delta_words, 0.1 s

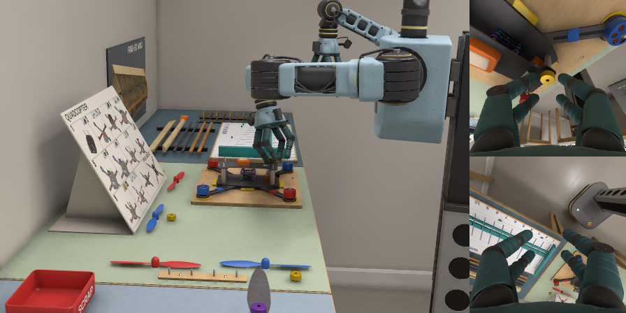R 299 255 1960, 0 100 0, 45 0 -89, 42, tips 19 -29 131, 19 29 131, -19 29 131, -19 -29 131. L 124 419 1604, 22 93 -28, 79 0 61, 28, tips 18 22 131, 19 -22 131, -19 -21 131, -19 22 131. Base. Camera 509, 1 26 97, 100 -2 0

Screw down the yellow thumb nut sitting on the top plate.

R right 0t500499501i500500500m500500500r500500500 L right 5 away 8 ccw 37 close 1t500500500i500499500m500500500r500500499 B500500500
